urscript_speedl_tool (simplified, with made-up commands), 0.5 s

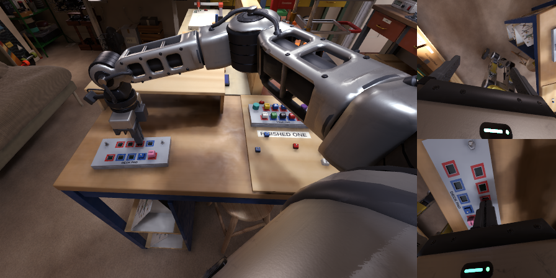R -204 393 349, 0 100 0, -5 0 100, 2. L -422 125 -64, 0 100 0, 62 0 78, 110. Base. Head -34 49. Camera 440, 0 75 66, 100 0 0

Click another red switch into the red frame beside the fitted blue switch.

right: speedl(in_tool([0.000, -0.002, 0.042, 0.00, 0.00, 0.00]), a=5)
right: rq_move(255)
left: speedl(in_tool([0.000, 0.000, 0.000, 0.00, 0.00, 0.00]), a=5)
left: rq_move(0)
set_base([0.000, 0.000, 0.000])
set_head([0.00, 0.00])
